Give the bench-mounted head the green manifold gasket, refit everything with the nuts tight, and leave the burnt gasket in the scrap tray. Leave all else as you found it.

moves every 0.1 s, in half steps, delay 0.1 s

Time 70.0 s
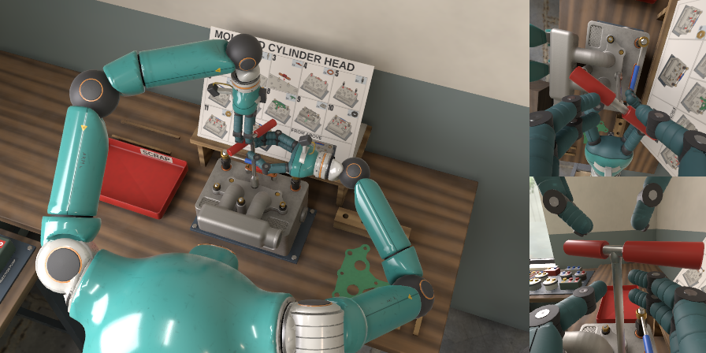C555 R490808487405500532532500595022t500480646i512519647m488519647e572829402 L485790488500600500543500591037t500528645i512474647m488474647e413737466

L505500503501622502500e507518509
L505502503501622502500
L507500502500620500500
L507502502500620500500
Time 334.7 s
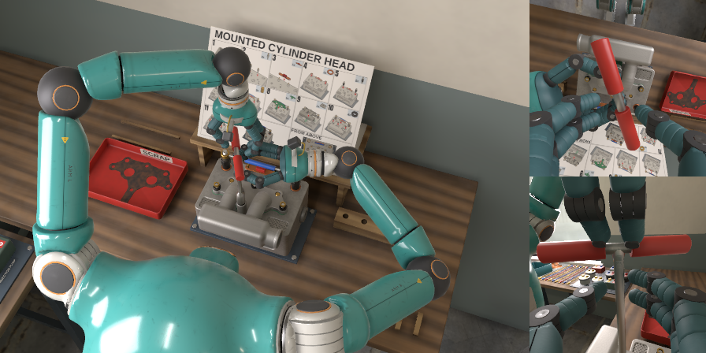C555 R482796467400501500500499600022t500480645i512519647m488519647e578814405 L480784468499600500403499524036t500527645i512474646m488474647e409714446

L506512498499596498500
L505502496500618500500e494526529
L503500495500620500500
L503498495500620500500
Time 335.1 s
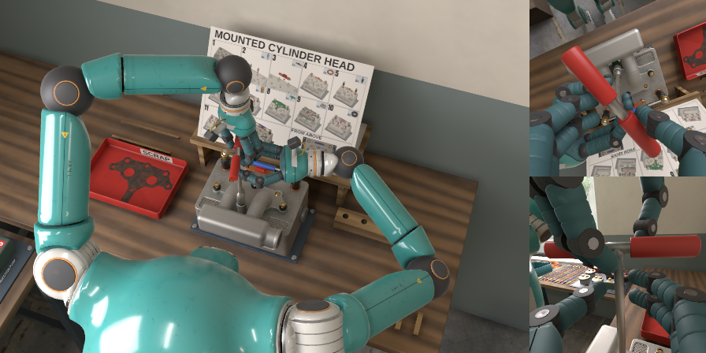C555 R482796467400501500500499600022t500480645i512519647m488519647e578815405 L481785467500600500458500591037t500527645i512473646m488474647e407720453

L501498496500622500500i500501501
L500500494500622500500t500500501e494524523
L500500494500620500500
L498500494501622502500
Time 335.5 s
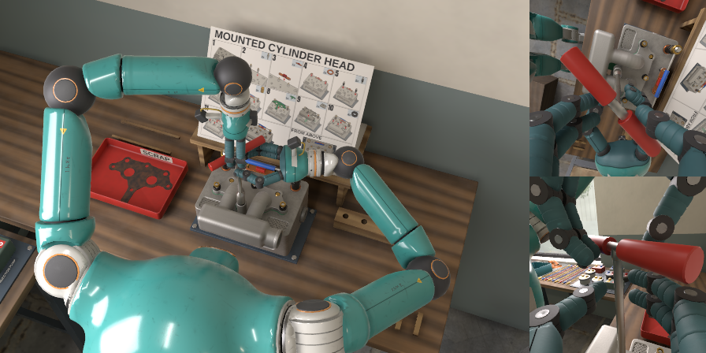C555 R482796467400501500500500600022t500480645i512519647m488519647e578815406 L481785466501600500535500594037t500528646i512473647m488474647e406726458

L496500495501620502500
L495500497500620500500
L495500497498622501500t500499499i500502499e495526518
R500500500 L495500497501622502500
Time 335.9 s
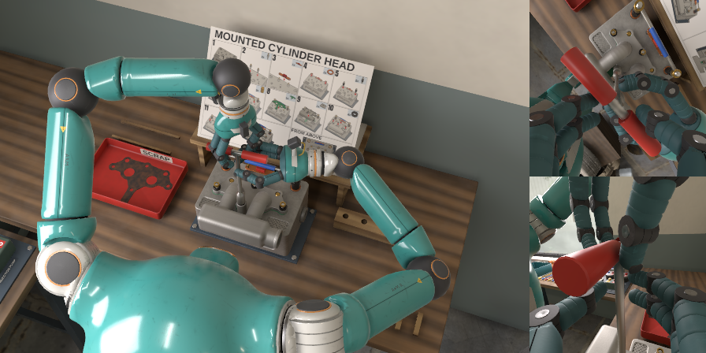C555 R482796467400501500500499600022t500480645i512519647m488519647e578815405 L480785466500600500595500531037t500528646i512473647m488474647e405732463

L496500499501622502500
L494502502500620500500
L495500504500604500500e498522513
L498498501500522500500
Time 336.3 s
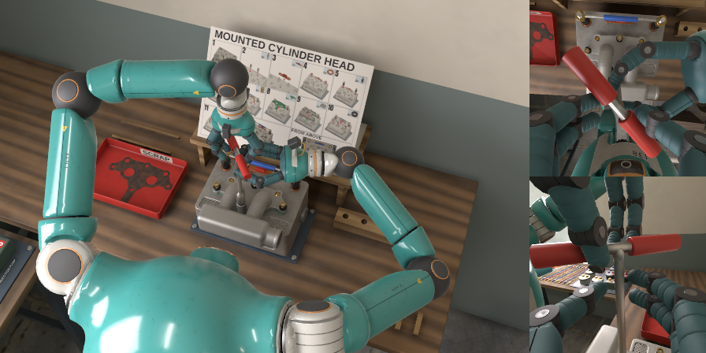C555 R482796467400501500500500600022t500480645i512519647m488519647e578815405 L479785466500600500586500449036t500527645i512474647m488474647e405738466

L503494497500432500500
L507480496500388500500
L506468500500378500500i500499500e506456471
L507470502500378500500e506456469
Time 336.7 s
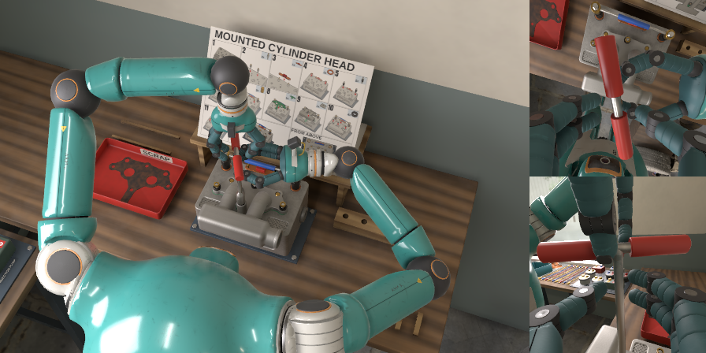C555 R482796467400501500500499600022t500480645i512519647m488519647e578814405 L480780466500600500597500524036t500527645i512474646m488474647e406732463

L507478502499378498500e502462472
L505492503499378498500e504468476
L504496505500378500500
L501498504500380500500
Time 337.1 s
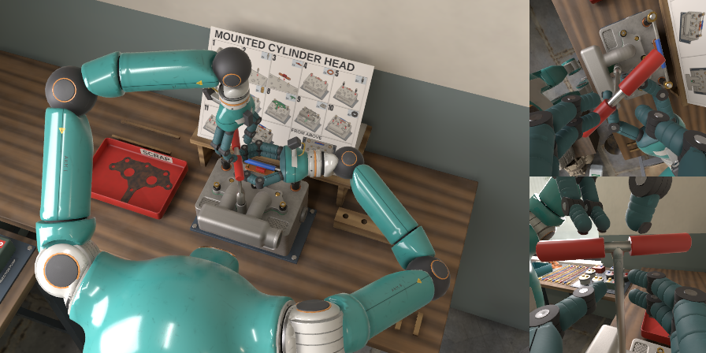C555 R482796467400501500500500600022t500480645i512519647m488519647e578815406 L481778466500600500551500586036t500527645i512474646m488474647e406725457

L501500504500380500500
L500500506500378500500
L500500506500378500500
L498500507500380500500e506470469
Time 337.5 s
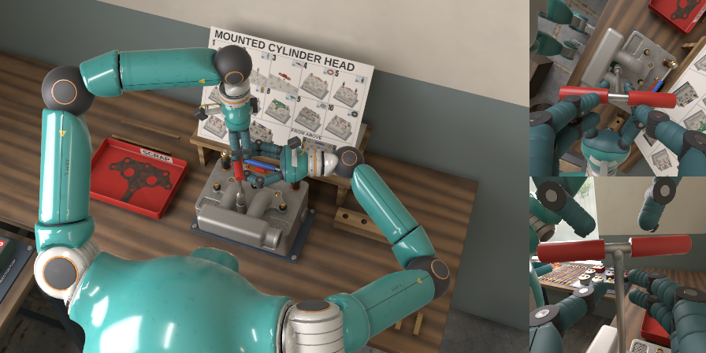C555 R482796467400501500500499600022t500480645i512519647m488519647e578815406 L481778467500600500465500594036t500527645i512474646m488474647e407720452

L497500505500380500500
L497498503502380499500
L495506504500386500500
L496526501500428500500
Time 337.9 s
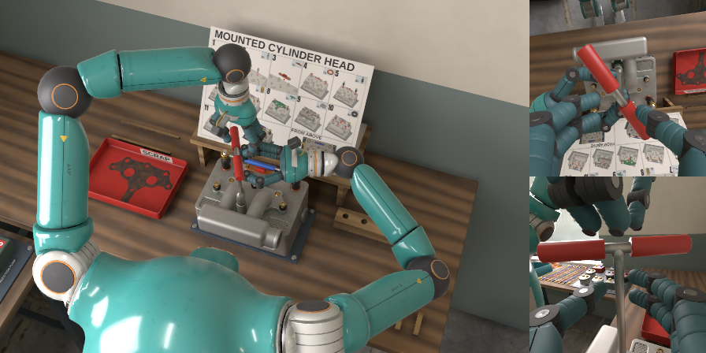C555 R482796467400501500500499600022t500480645i512519647m488519647e578815405 L480779468500600500406500533036t500527645i512474646m488474647e409714445

L498546501500482500500
L502536499500546500500
L504512499500596500500
L503500497500618500500e493524527
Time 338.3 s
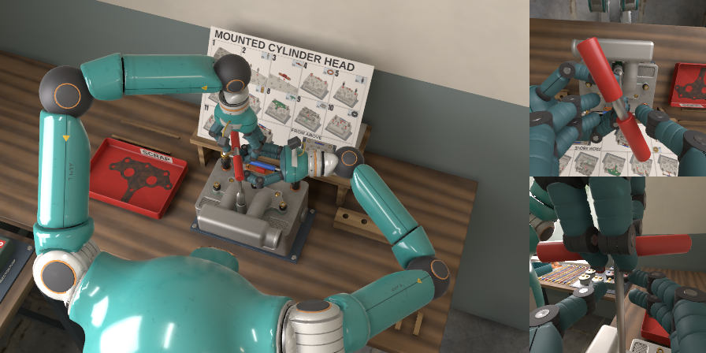C555 R482796467400501500500499600022t500480645i512519647m488519647e578814405 L480785468500600500416500555036t500527645i512474646m488474647e408717449

L505500495500620500500
L503500495500620500500
L503498495500622500500
L501500496500622500500i500501500
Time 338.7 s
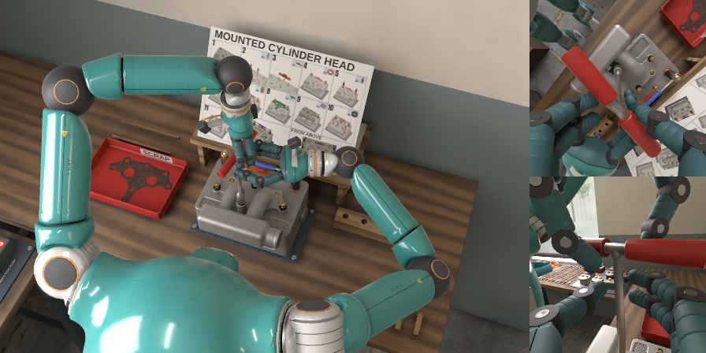C555 R482796467400501500500499600022t500480645i512519647m488519647e578815406 L481785467500600500491500600037t500527645i512473647m488474647e407723455

L498500494500620500500e495524520
L496500495501622502500
L496500495501622502500
L496500495500622500500t500500501
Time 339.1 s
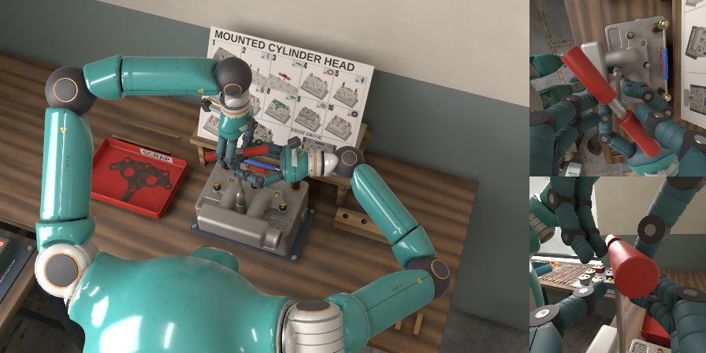C555 R482796467400501500500499600022t500480645i512519647m488519647e578815406 L480785466500600500572500569037t500527645i512473647m488474647e406729460

L495500497500622500500i500502500
L494500500500622500500e497526518
L494500500499620502500
L496500499501622502500t500500499
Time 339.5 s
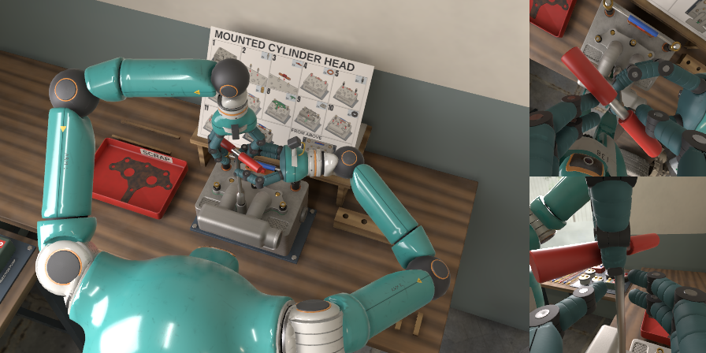C555 R482796467400501500500499600022t500480645i512519647m488519647e578814405 L479785465500600500597500476037t500528646i512474647m488474647e405735464

L497502503500614500500
L497500503500570500500t500499499
L498500501500526500500
hold
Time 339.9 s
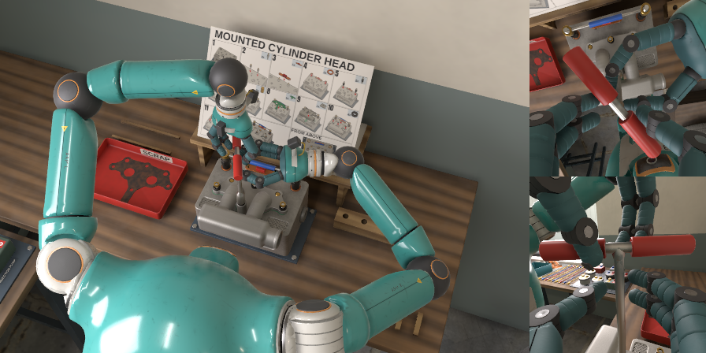C555 R482796467400501500500499600022t500480645i512519647m488519647e578814405 L478785466500600500578500437037t500528645i512474647m488474647e405739467

hold
L502498499500448500500e501480489
L506494498500398500500
L505478496500380500500i500500499
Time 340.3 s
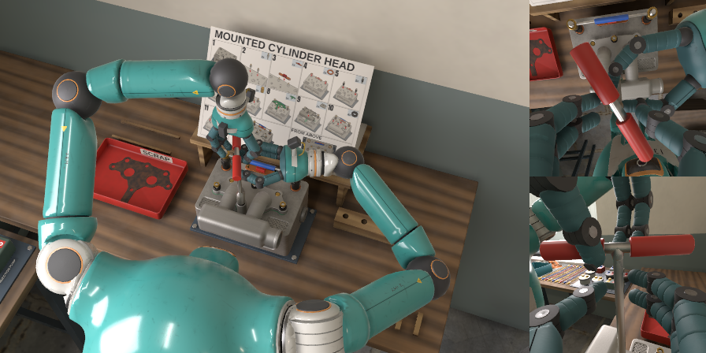C555 R482796467400501500500500600022t500480645i512519647m488519647e578815405 L479785466500600500595500469036t500527645i512475647m488474647e405736465

L506466498499380498500i500499500
L506470500499380498500e506458471
L505480503500380500500e508460471
L505490503500380500500e505466474
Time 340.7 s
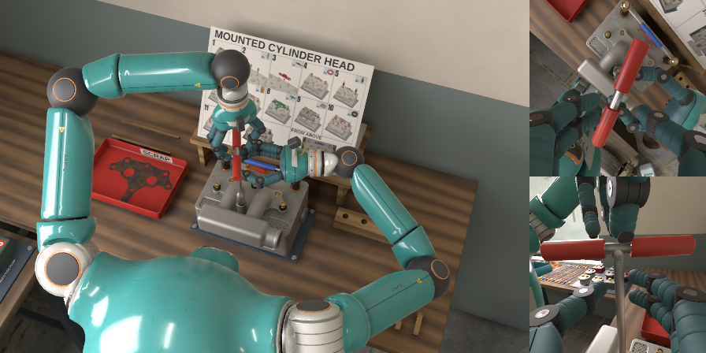C555 R482796467400501500500499600022t500480645i512519647m488519647e578815405 L480779466500600500584500555036t500527645i512474647m488474647e406728459

L505496505500378500500
L502502506500380500500
L502500506502380499500
L500500506500378500500
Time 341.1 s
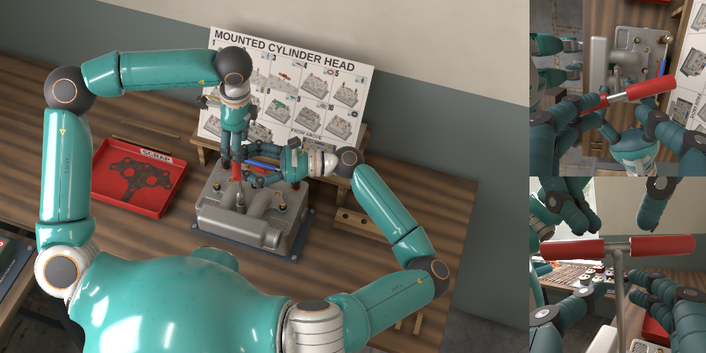C555 R482796467400501500500499600022t500480645i512519647m488519647e578815406 L481778467500600500510500600036t500527645i512474647m488474647e407722454

L500500506500378500500e504472472
L497500505500380500500
L497498503502380499500
L495502504500378500500e507472467
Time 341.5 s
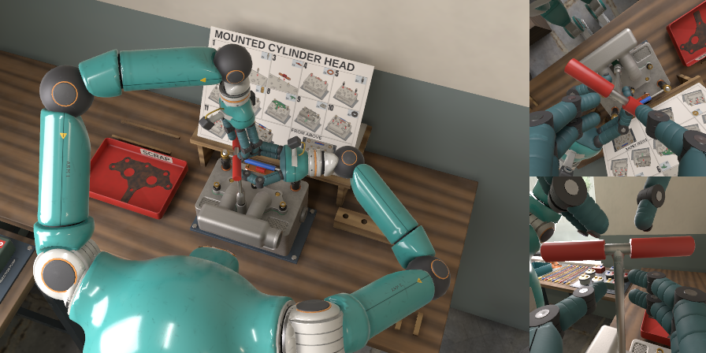C555 R482796467400501500500499600022t500480645i512519647m488519647e578814405 L480778468500600500427500569036t500527645i512474647m488474647e408716448

L495504504500388500500
L497526503500430500500
L500544500500484500500
L502536499500546500500
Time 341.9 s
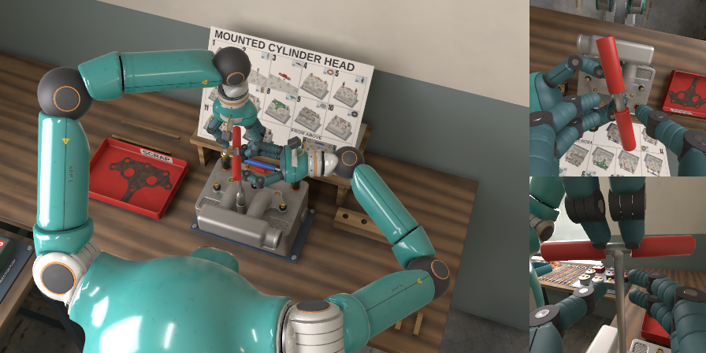C555 R482796467400501500500499600022t500480645i512519647m488519647e578815406 L480785468500600500404500528036t500527645i512474647m488474647e409714445

L504514499500596500500
L503500497500616500500
L505500495500620500500
L503500495500620500500e493524525
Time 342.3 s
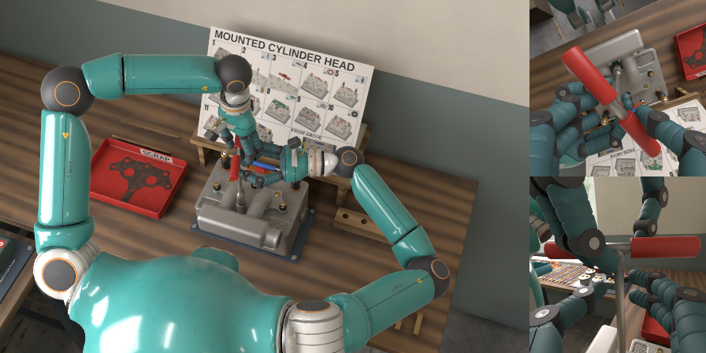C555 R482796467400501500500499600022t500480645i512519647m488519647e578815406 L481785468500600500448500585037t500527645i512473647m488474647e408720452

L501500496500622500500
L500498494500622500500i500501500
L498502494498620501500
L498500494500622500500
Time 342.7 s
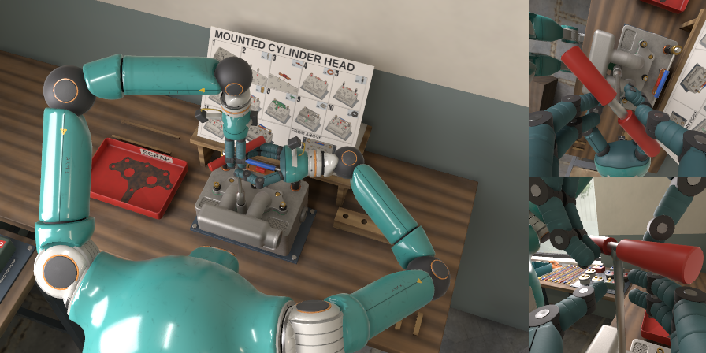C555 R482796467400501500500499600022t500480645i512519647m488519647e578814405 L481785466500600500534500594037t500527645i512473647m488474647e406726458

L496500495500622500500e497524520
L496500495501620502500
L495500497501620502500
L495500497500622500500
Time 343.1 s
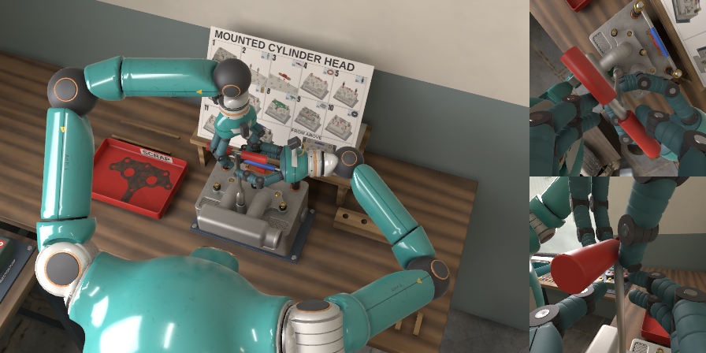C555 R482796467400501500500499600022t500480645i512519647m488519647e578815406 L480785465500600500595500531037t500527645i512473647m488474647e405732462

L494500500498620501500i500502499e495528518
L494500502500620500500
L495500504500604500500
L498500501500522500500
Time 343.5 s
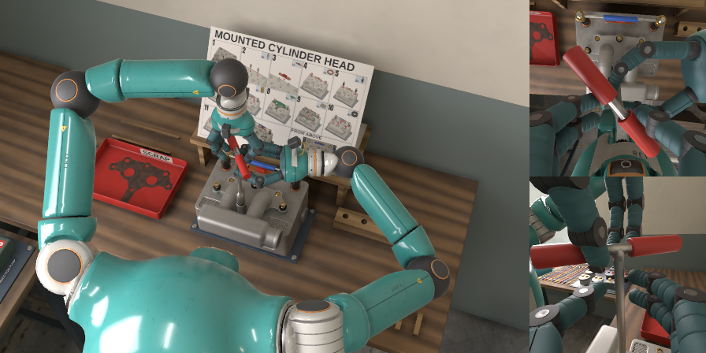C555 R482796467400501500500499600022t500480645i512519647m488519647e578814405 L479785466500600500585500447036t500527645i512474646m488474647e405738466

L504494499500432500500e500476485
L507478496500388500500i500499500
L506466498500378500500
L506470500500380500500
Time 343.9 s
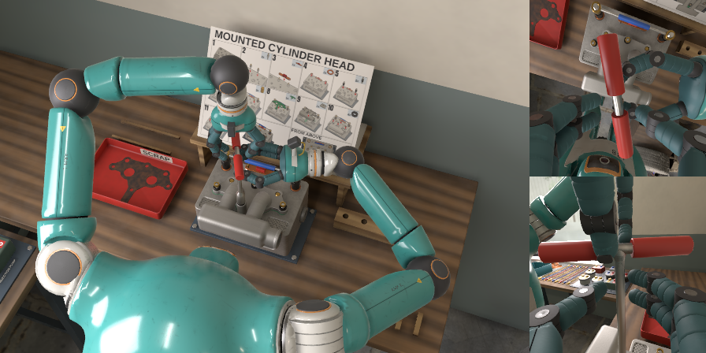C555 R482796467400501500500499600022t500480645i512519647m488519647e578814405 L480781465500600500599500513036t500527645i512474646m488474647e405732462

L507480502500378500500e507464473
L505492503500380500500e504464472
L504496505500380500500e503468474
L504498505500378500500
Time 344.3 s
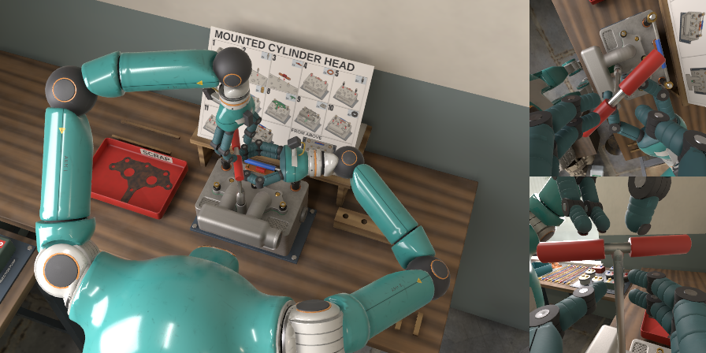C555 R482796467400501500500499600022t500480645i512519647m488519647e578814405 L481778466500600500552500585036t500527645i512474646m488474647e407724456

L502500506502378499500
L500500506502378499500
L497500505500380500500e505474474
L497500505499380498500
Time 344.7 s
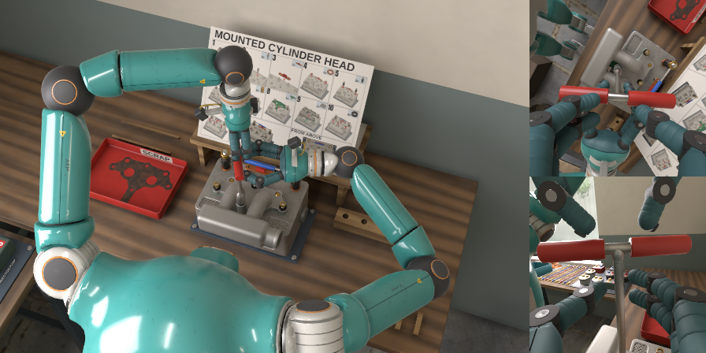C555 R482796467400501500500499600022t500480645i512519647m488519647e578815405 L481778467500600500465500594036t500527645i512474646m488474647e408719451

L497500505500378500500
L495498504500380500500e507470465
L497500503500388500500
L498500501500430500500
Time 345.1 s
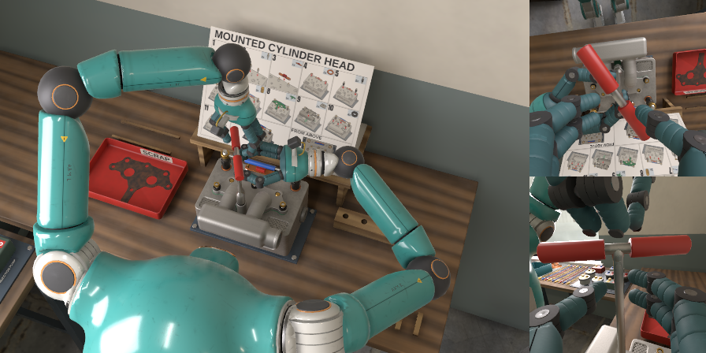C555 R482796467400501500500499600022t500480645i512519647m488519647e578814405 L480778468500600500404500526036t500527645i512474646m488474647e409713444

L498500501500474500500
hold
hold
L500526500
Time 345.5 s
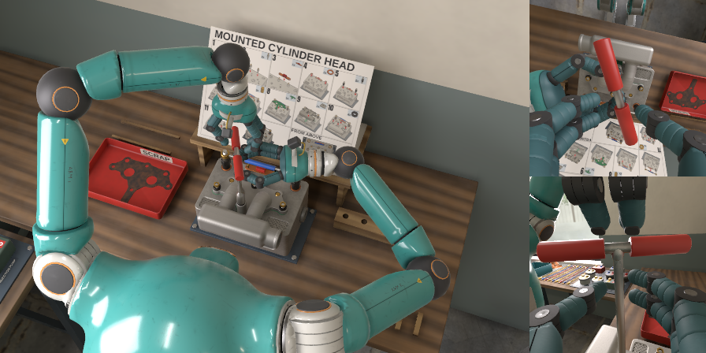C555 R482796467400501500500499600022t500480645i512519647m488519647e578815405 L480778468500600500402500522036t500527645i512474646m488474647e409712444

L500548500500508500500
L502538501500550500500
L506512498500594500500
L503502497500616500500
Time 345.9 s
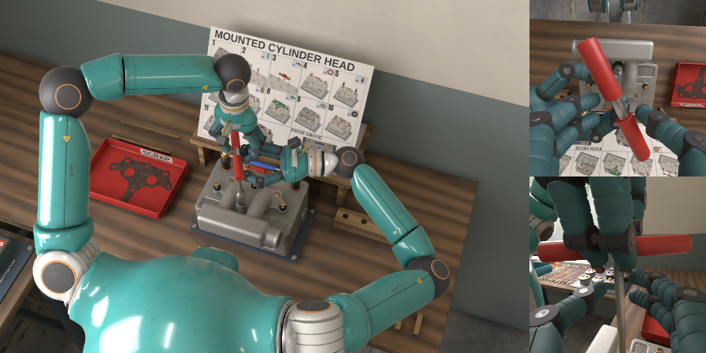C555 R482796467400501500500499600022t500480645i512519647m488519647e578815405 L480785468500600500416500555036t500527645i512474646m488474647e409716448

L503500495500620500500e494526529
L503500495500620500500
L503500495500622500500i500501501
L501500496500622500500
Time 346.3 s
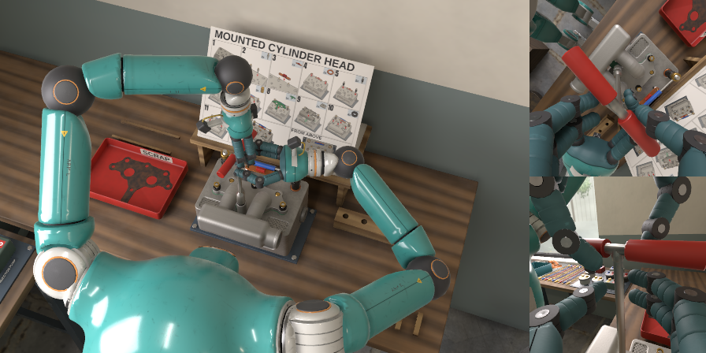C555 R482796467400501500500499600022t500480645i512519647m488519647e578814405 L481785467500600500490500600037t500527645i512473646m488474647e407722455

L498500494500622500500e494526523
L498500494501620502500
L496500495501620502500
L496500495500620500500
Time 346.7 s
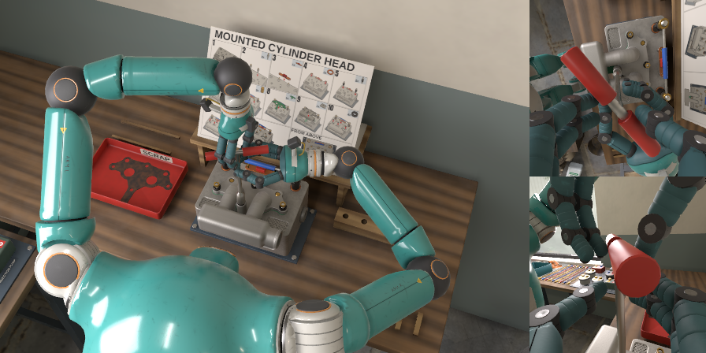C555 R482796467400501500500499600022t500480645i512519647m488519647e578814405 L481785466500600500572500569037t500527645i512473647m488474647e406728460

L495500497500620500500i500502499e497526520
L494500500500622500500
L494500500498620501500
L494500502501622502500e496526516
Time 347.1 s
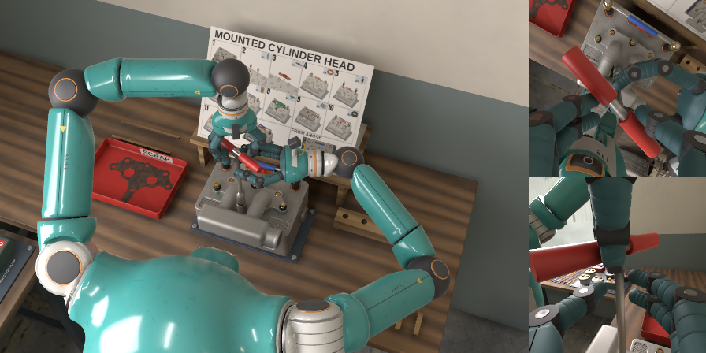C555 R482796467400501500500499600022t500480645i512519647m488519647e578815406 L479785466500600500599500487036t500527645i512474647m488474647e405735465

L494500502501606502500
L499498498500520500500
L504496499500430500500
L506480498500388500500i500499500e504462476
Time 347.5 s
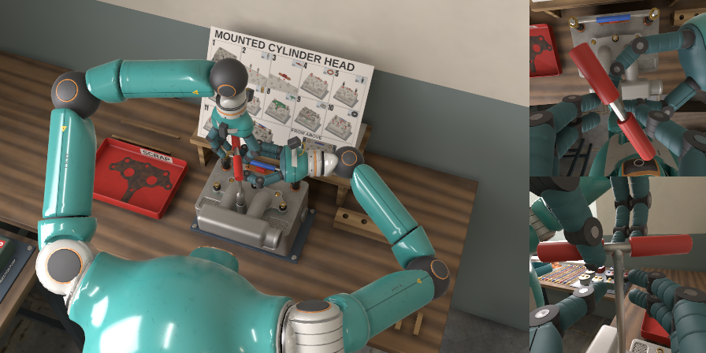C555 R482796467400501500500499600022t500480645i512519647m488519647e578814405 L479785466500600500595500469036t500527645i512475646m488474647e405736465

L506466498500380500500i500499500e503452468
L506468500499380498500
L507480502499380498500
L505490505500378500500
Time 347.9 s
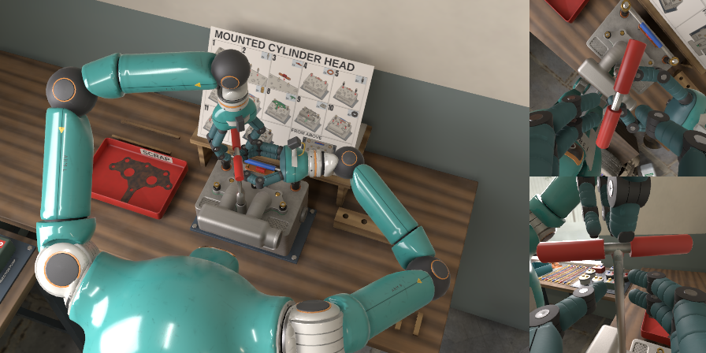C555 R482796467400501500500499600022t500480645i512519647m488519647e578815405 L480779466500600500584500555036t500527645i512474646m488474647e406727459

L504498505500378500500
L503500503500380500500e505470476
L501500504500380500500
L502498506502378499500
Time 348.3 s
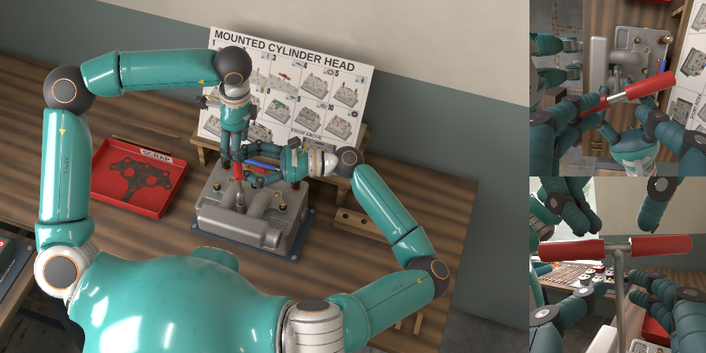C555 R482795467400501500500499600022t500480645i512519647m488519647e577814405 L481778467500600500509500600036t500527645i512474646m488474647e407721454

L498504507500378500500
L498500507500380500500e505470467
L497498505500380500500
L497498503500378500500
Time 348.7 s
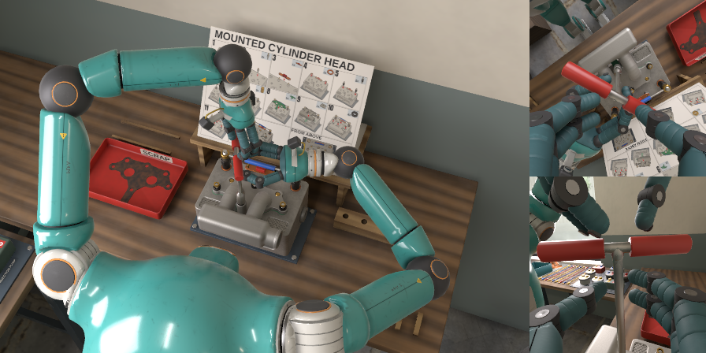C555 R482796467400501500500500600022t500480645i512519647m488519647e578814405 L481778468500600500428500569036t500527645i512474646m488474647e409715447

L494504502500386500500
L496526501500428500500
L498546501500484500500
L502536499500546500500
